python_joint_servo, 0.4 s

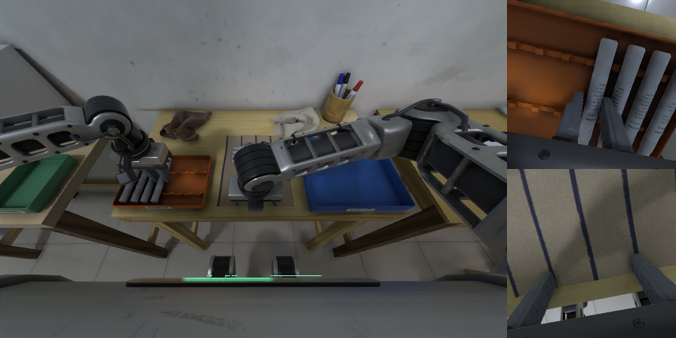R joints 71 16 -98 121 58 -92 107, 296 -5 17, 17 0 -99, -1 -100 0, 90. L joints 65 65 -81 120 -106 83 -126, 360 262 28, 0 0 -100, 1 100 0, 21. Torso joints 330. Base. Head 0 56. Camera 111 0 440, 56 0 -83, 0 -100 0
right.servo_j([1.242, 0.281, -1.704, 2.116, 1.020, -1.600, 1.868])
right.gripper.move(0.090)
left.servo_j([1.140, 1.141, -1.421, 2.095, -1.847, 1.449, -2.195])
left.gripper.move(0.021)
torso.move(0.330)
base.move(0.000, 0.000, 0.000)
head.move(-0.001, 0.980)

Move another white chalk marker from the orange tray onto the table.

right.servo_j([1.242, 0.282, -1.704, 2.118, 1.019, -1.600, 1.868])
left.servo_j([1.138, 1.141, -1.421, 2.095, -1.849, 1.447, -2.194])
left.gripper.move(0.017)
head.move(-0.003, 0.978)
